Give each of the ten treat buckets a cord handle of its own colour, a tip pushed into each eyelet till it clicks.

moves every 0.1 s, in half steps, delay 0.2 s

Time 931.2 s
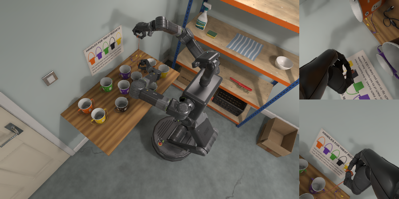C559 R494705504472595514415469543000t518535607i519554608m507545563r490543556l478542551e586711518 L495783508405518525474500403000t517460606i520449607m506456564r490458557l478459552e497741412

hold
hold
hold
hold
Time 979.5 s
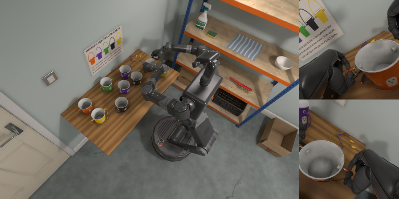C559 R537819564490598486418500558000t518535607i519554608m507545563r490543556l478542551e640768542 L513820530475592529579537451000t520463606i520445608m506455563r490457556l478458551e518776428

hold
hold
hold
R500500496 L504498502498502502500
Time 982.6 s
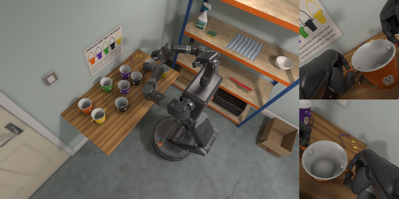C559 R536820562490598486418500558000t518535607i519554608m507545563r490543556l478542551e639769542 L515821531474592529578537450000t519463606i519445608m506455563r490457556l478458551e519776430

R492496504502490500500
R492496502502492500500
hold
hold
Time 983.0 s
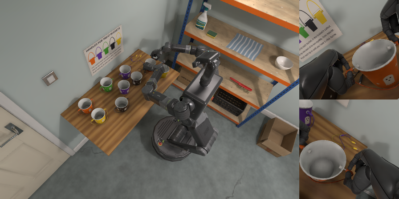C559 R535820563491599486416500554000t518535607i519554608m507545563r490543556l478542551e638769542 L514821531474592528578537450000t519463606i519445608m506455563r490457556l478458551e519776430

hold
hold
R502498496
hold
hold
Lt499488494i503513491
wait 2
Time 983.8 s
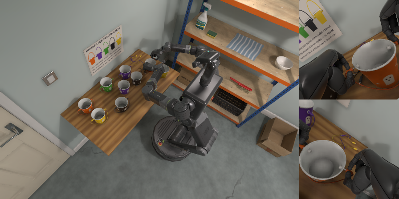C559 R535820563491599486416499554000t518535607i519554608m507545563r490543556l478542551e638769542 L514821531474592528578537450000t519463606i519445608m506455563r490457556l478458551e519776430

R500496496 L502494498
L502492498
L502492500
L504496502
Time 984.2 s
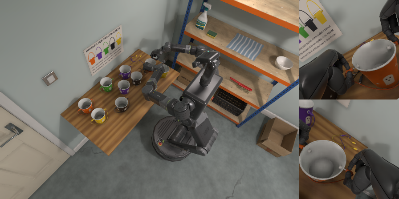C559 R535820563491599486416500554000t518535607i519554608m507545563r490543556l478542551e638769542 L515820531474592528578537450000t518463606i519445608m506455563r490457556l478458551e519776430

R500498496 L504496504
hold
R498498492
L500498498
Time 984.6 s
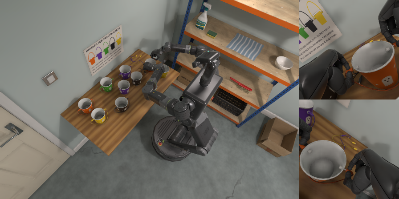C559 R535820563491599486416499554000t518535607i519554608m507545563r490543556l478542551e638769542 L515820531474592529578537450000t518463606i519445608m506455563r490457556l478458551e520776430

R498496490
R498498492
hold
hold
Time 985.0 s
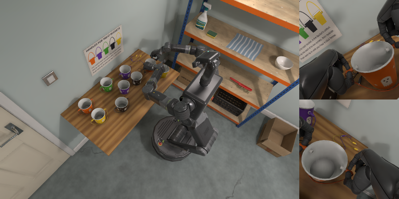C559 R535820562491599486416499554000t518535607i519554608m507545563r490543556l478542551e637769542 L515820532474592528578537450000t518463606i519445608m506455563r490457556l478458551e520776431

R500496498 L500498494
L498498492
L496500492
L498502496
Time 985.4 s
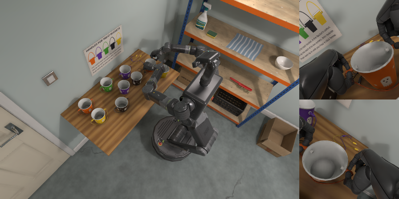C559 R535820562491599486416499554000t518535607i519554608m507545563r490543556l478542551e637769542 L515820532474592529578537450000t518463606i519445608m506455563r490457556l478458551e520776430

hold
L502500498
L500498496
hold
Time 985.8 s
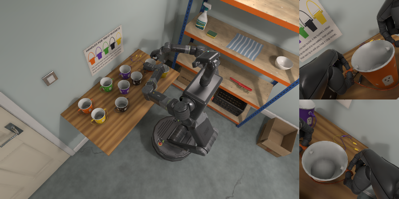C559 R535820562491599486416499554000t518535607i519554608m507545563r490543556l478542551e637769542 L515820531474592529578537450000t518463606i519445608m506455563r490457556l478458551e519776430

hold
L500498498502500498500
L502498498506498496500
L502498498
L502498500
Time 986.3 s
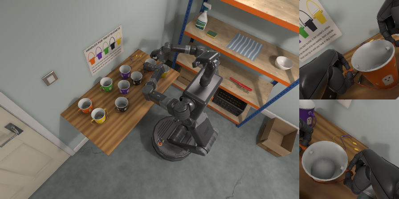C559 R535820562491599486416499554000t518535607i519554608m507545563r490543556l478542551e637769542 L515821531475592529578537450000t518463606i519445608m506455563r490457556l478458551e519777430

L504498502
L504498502
hold
hold
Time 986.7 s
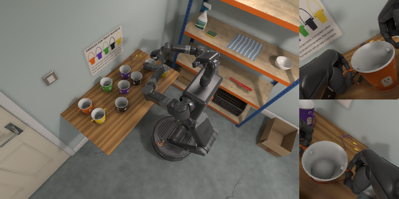C559 R535820562491599486416499554000t518535607i519554608m507545563r490543556l478542551e637769542 L515821532476592531579537452000t518463606i519445608m506455563r490457556l478458551e520777430

R500496496500502500500t502515492i504484488 L502496498500498500500t501487493i503515488
R500496496500504500500t502517491i504483487 L504496500500494500500t502485492i504516487
R498496494t502517490i504483486 L504496502
R496496490 L506496504
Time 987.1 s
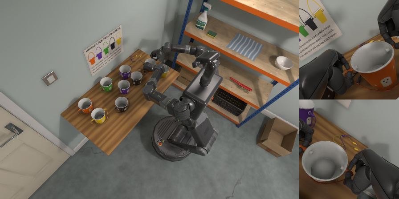C559 R535820562491599487416500554000t518535607i519554608m507545563r490543556l478542551e637769542 L515821532475592530580537452000t517463606i519445608m506455563r490457556l478458551e520777430

R494496486e494494502 L508496506
R492496484500500500500 L510496510
R492498482 L510496512
R492496480 L510496512
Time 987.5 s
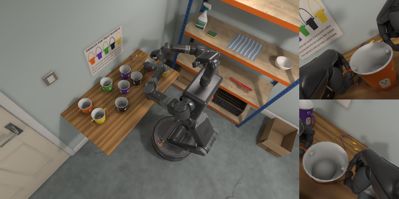C559 R534820561491599487417500555000t518536607i519554608m507545563r490543556l478542551e637769542 L516820533475592530581537454000t517463606i519445608m506455563r490457556l478458551e522777431

hold
R494496488 L510496504
R494496490 L508496500
R496496492 L506496498
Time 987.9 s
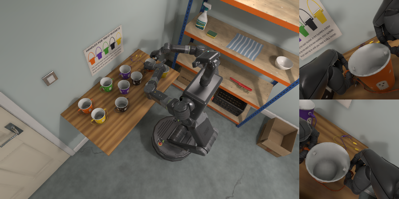C559 R534820560491599487417500556000t518536607i519554608m507545563r490543556l478542551e637768542 L516821534474592529581537454000t516463606i519445608m506455563r490457556l478458551e523777433

R498496494
hold
R498498494
hold
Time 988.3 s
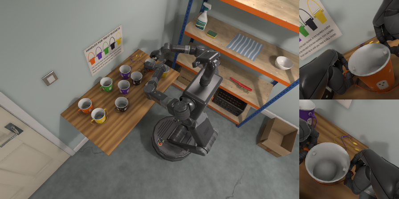C559 R534820560491599486417500555000t518536607i519554608m507545563r490543556l478542551e637768542 L516820534475592530581537454000t516463606i519445608m506455563r490457556l478458551e523777432

Rt502519488i503483488
hold
hold
hold
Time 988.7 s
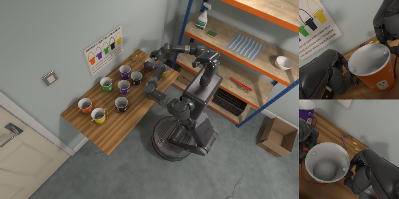C559 R534820560491599487417500556000t518536607i519554608m507545563r490543556l478542551e637768542 L516820534475592530581537454000t516463606i519445608m506455563r490457556l478458551e523777432

hold
Rt503517490i503482487
hold
hold
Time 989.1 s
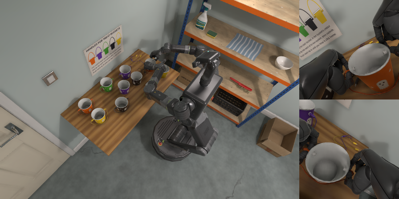C559 R534820560491599487417500556000t517537606i519554609m507545563r490543556l478542551e637768542 L516820534475592530581537454000t516463606i519445608m506455563r490457556l478458551e523777432

hold
hold
R498496494i504482486
hold
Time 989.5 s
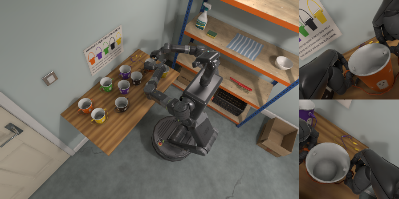C559 R534820560491599487417500556000t517537606i519555609m507545563r490543556l478542551e637768542 L516820534475592530581537454000t516463606i519445608m506455563r490457556l478458551e523777432

hold
hold
hold
Lt504485493
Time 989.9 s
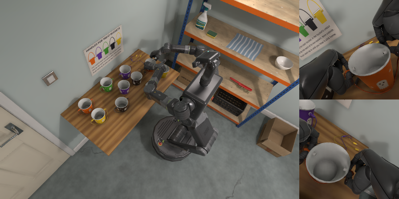C559 R534820560491599486417500555000t517537606i518555610m507545563r490543556l478542551e637768542 L516820534475592530581537454000t516463606i519445608m506455563r490457556l478458551e523777433

hold
Rt503515492i504482487 Lt504486493i504516488
Rt502508496i502491494 Lt502493497i502508495
Rt500500499i500499500 Lt499500500i500501500
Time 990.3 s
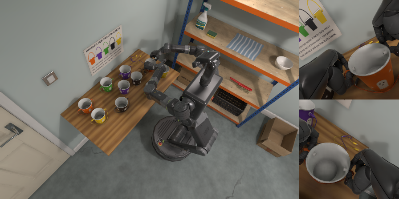C559 R534820560491599486417500556000t516537606i519555610m507545563r490543556l478542551e637768542 L517820534475592530581537454000t517463606i519445608m506455563r490457556l478458551e523777433

Rt500499500i500501500 Lt500501500i500499500
Rt500498500i500502500 Lt500502500i500498500
Rt500498500i499503499 L502498498t500502499i499498499
Rt500497500i499503500 Lt500503501i499497499
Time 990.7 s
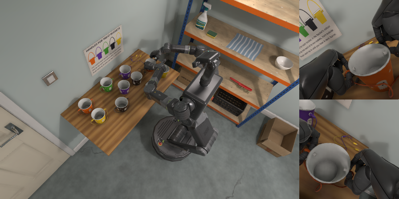C559 R534820560491599486417500555000t516535606i518556610m507545563r490543556l478542551e636768542 L517820534475592530581537454000t516465606i519443608m506455563r490457556l478458551e523777433

Rt500491500i499510499m500499505r500499502l500499501 Lt500508501i498492499m500501504r500500503l500501501
Rt501493501i499508499m500498507r500498506l501498505 Lt501506501i499493500m500502507r500501504l501502505
Rt501497500m500498508r500498504l500498504 Lm500502507r500502507l500502504
Ri500501499m499500506r500497504l501498504 Lm500500506l501502504
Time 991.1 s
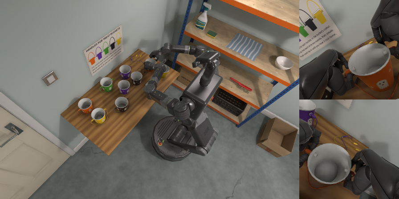C559 R533820560491599486417500555011t516528606i517565609m507544567r490542558l478541552e636768542 L517820534475592530580537454010t516471607i518436607m506457567r490457559l478459553e523777433

Rm499501504r500498504l501498503 Lm500499504r500500503l501502503
Rm500501503 Lm500499503r500500502
R500496498l500500502 Lr500500502l500500502
R502492498m500500501r500500502 L500496496
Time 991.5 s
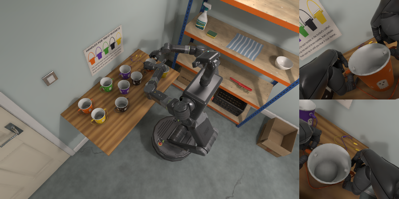C559 R533820560491599486417500555011t517529606i517566608m506544573r490539563l479538557e636768542 L517820534475592530580537454011t517472607i517435607m506457573r490459564l479462557e523777433

R502482500r500501501 L500492496r500501501
R502470502r500501501l500501501 L498488494r500501501l500499501e494490502
R504456500500498500500r500501501 L498480494
R508444496500494500500 L498472494
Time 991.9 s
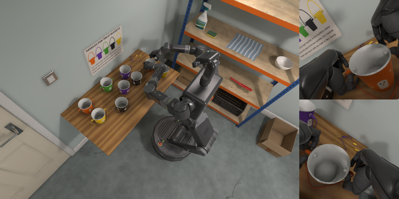C559 R534818560491599486417500555011t517529606i517566608m506544574r490540565l479538558e637768542 L517820534475592530580537454011t517472607i517435607m506457574r490459565l479462558e523777433

R512442488502488500500 L498464494
R516446480502480500500 L498458494
R521458470502472500500 L498454494498502500500
R525468464504466500500 L494452494496502500500
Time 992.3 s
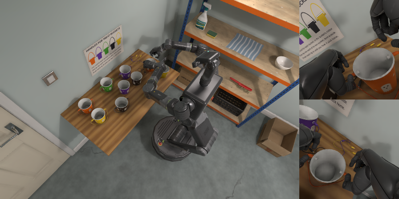C559 R536807559492599487413499549011t517529606i517566608m506544574r490540566l478539559e639764543 L516814533475592530580537454011t517472607i517435608m506457574r490460566l479461559e520774432

R527478460504464500500 L490460492492504498500e484468500
R527482460502462500500 L486468492490508496500e482464502
R527482458502460500500 L482476492486510496500e480456498
R529482455502460500500 L478482490484512494500e482460498
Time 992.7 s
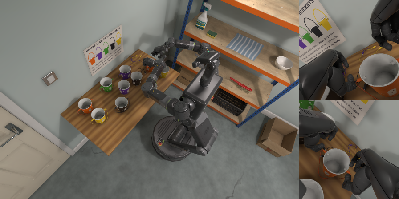C559 R540803553494599487405498530011t517529606i517566608m506544574r490540566l478539559e643762544 L515807532476593527580535451011t517472607i517435608m506457574r490460566l479461559e518770432

R527482458502462500500 L478484490482512494500
R527482458502462500500 L478486490482512494500
R527484458502460500500 L478486490482512496500
R529486457504460500500 L478488490484512494500
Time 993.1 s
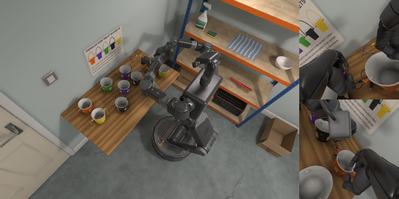C559 R547799544498599488400498500011t517529606i517566608m506544574r490540566l478539559e648760543 L511803531482597516576524440011t517472607i517435608m506457574r490460566l479461559e514762431

R529490457504462500500 L480490492484512494500
R527494456502462500500 L480494492482512494500e498476506
R527498456502460500500 L480496490482512496500e496466504
R527498458502460500500 L478498490482512496500e498468506
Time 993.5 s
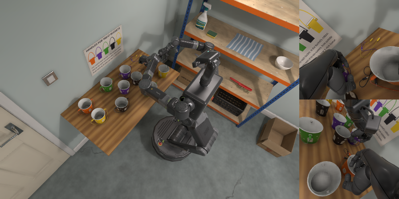C559 R552798537500600490403498477011t517529606i517566608m506544574r490540566l478539559e650759543 L507802529486599507572515432011t517472607i517435608m506457574r490460566l479461559e512759431

R529498457502462500500 L478500490482510494500
R529498457502462500500e506494500 L478502490482510494500
R529498457504460500500 L480502492484512494500
R527498458504460500500 L478502490484512496500
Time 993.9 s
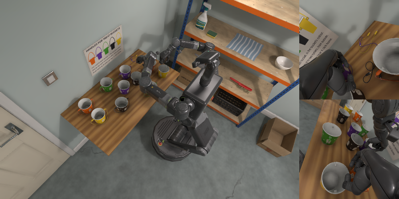C559 R557798529502600492413498451011t517529606i517566608m506544574r490540566l478539559e652760543 L503803527489599495567504426011t517472607i517435608m506457574r490460566l479461559e512754432

R525500458502464500500 L480504490484512496500
R523498464502468500500 L482502492486510496500
R518498472502476500500 L488502494490508496500
R514498480502482500500 L492500494492504498500
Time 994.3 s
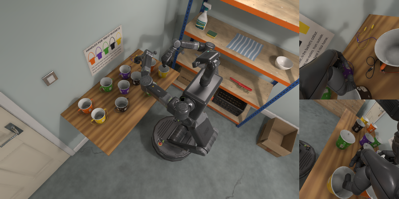C559 R563798520503600496430499429011t517529606i517566608m506544574r490540566l478539559e652760543 L498804526492598484560492420011t517472607i517435608m506457574r490460566l479461559e514752434

R508498486500490500500
L498498496498502500500
hold
hold
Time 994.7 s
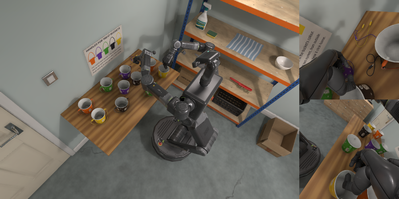C559 R565798518504600497436500423011t517529606i517566608m506544574r490540566l478539559e652760543 L497804525492598480558488419011t517472607i517435608m506457574r490460566l479461559e515752435

hold
B500498501
B500490505
B501478511
B502470515
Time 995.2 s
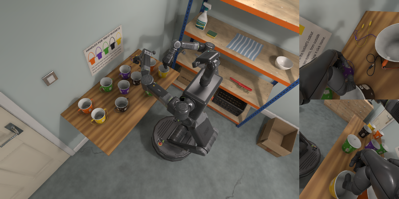C559 R565798518504600496436500423011t517529606i517566608m506544574r490540566l478539559e652760543 L497804525492598480558488419011t517472607i517435608m506457574r490460566l479461559e516752435

B502470515
B502479511
hold
L492494484
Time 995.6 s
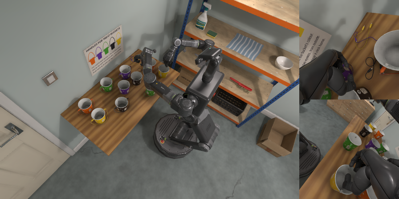C559 R567798526504600496439499421011t517529606i517566608m506544574r490540566l478539559e653760554 L499804530493598480561488421011t517472607i517435608m506457574r490460566l479461559e521752441

hold
hold
hold
hold
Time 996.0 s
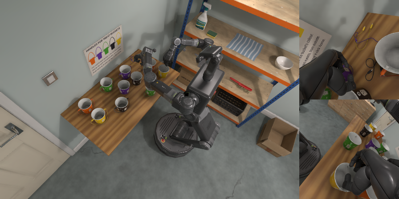C559 R566798525504600497440500420011t517529606i517566608m506544574r490540566l478539559e652760556 L498804529494598480561488422011t517472607i517435608m506457574r490460566l479461559e521752441

hold
hold
hold
hold
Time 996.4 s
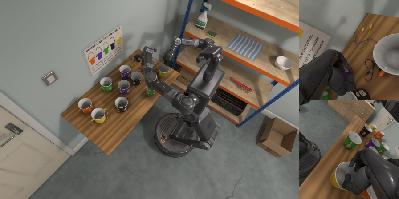C559 R567798527504600496440499420011t517529606i517566608m506544574r490540566l478539559e653760556 L499804531493598480561488422011t517472607i517435608m506457574r490460566l479461559e522752442

hold
L502516496500494500500
L502536494500486500500
L502564492500484500500
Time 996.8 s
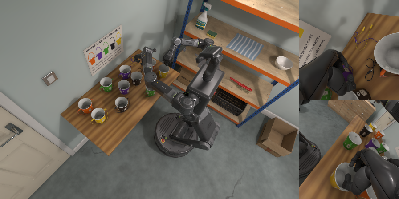C559 R567798527504600497440500420011t517529606i517566608m506544574r490540566l478539559e653760556 L499804531493598480561488422011t517472607i517435608m506457574r490460566l479461559e522752442

L502582494500486500500
L500594494
L502594498
L500586496
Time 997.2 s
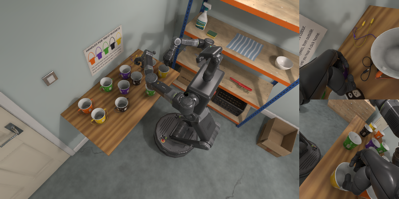C559 R567798527504600497440500420011t517529606i517566608m506544574r490540566l478539559e653760556 L499816530495598479568488428011t517472607i517435608m506457574r490460566l479461559e524758443

L502574498
L500552496
L502534498
L500518496
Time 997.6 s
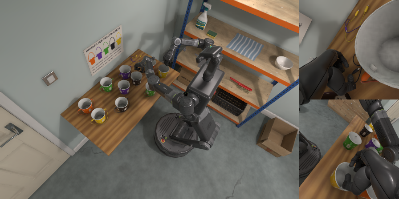C559 R567798527504600497440500420011t517529606i517566608m506544574r490540566l478539559e653760556 L499833530496598479569487429011t517472607i517435608m506457574r490460566l479461559e530767445

L500510498
hold
hold
hold
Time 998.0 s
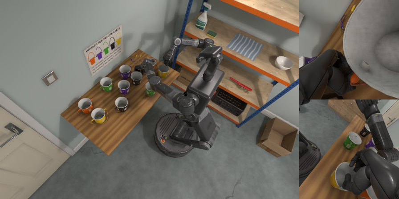C559 R567798527504600497440500420011t517529606i517566608m506544574r490540566l478539559e653760556 L499839530495598479569488429011t517472607i518435607m507457574r490460566l479461559e533769447

Lt500497500i500502501
Lt500495500i500504501
hold
Li500505500
